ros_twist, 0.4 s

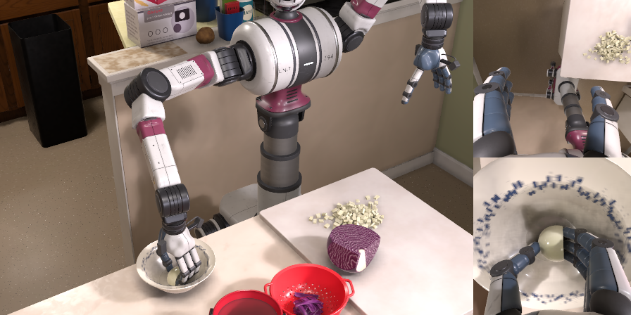R 452 -625 27, -1 -1 -100, 94 34 -1, 34, tips 0 -27 144, 23 24 146, 0 25 146, -23 25 146. L 460 203 324, 0 0 -100, 0 -100 0, 126, tips 0 76 145, 23 -74 147, 0 -74 147, -23 -74 147. Camera 1638 -1159 1210, -72 44 -54, 53 85 -1

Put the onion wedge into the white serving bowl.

right_twist: {linear: {x: -0.002, y: -0.001, z: 0.015}, angular: {x: 0.00, y: 0.00, z: 0.00}}
right_gripper: {position: 0.033}
right_thumb: {thumb_x: 0.000, thumb_y: -0.038, thumb_z: 0.010}
right_index: {index_x: 0.000, index_y: 0.023, index_z: 0.005}
right_middle: {middle_x: 0.000, middle_y: 0.023, middle_z: 0.005}
right_ring: {ring_x: 0.000, ring_y: 0.023, ring_z: 0.005}
left_twist: {linear: {x: 0.000, y: 0.000, z: 0.000}, angular: {x: 0.00, y: 0.00, z: 0.00}}
left_gripper: {position: 0.126}
left_thumb: {thumb_x: 0.000, thumb_y: 0.000, thumb_z: 0.000}
left_index: {index_x: 0.000, index_y: 0.000, index_z: 0.000}
left_middle: {middle_x: 0.000, middle_y: 0.000, middle_z: 0.000}
left_ring: {ring_x: 0.000, ring_y: 0.000, ring_z: 0.000}
